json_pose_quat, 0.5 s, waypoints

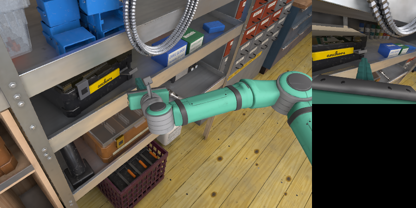R 842 -91 83, 83 -47 -31, -49 -87 0, 0. Camera 342 374 660, 46 -53 -71, -71 -70 6
{"arm": {"position": [0.842, -0.091, 0.083], "rotation": [0.150, 0.781, -0.206, 0.570], "gripper": 0.000}}

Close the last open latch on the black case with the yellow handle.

{"arm": {"position": [0.880, -0.103, 0.082]}}
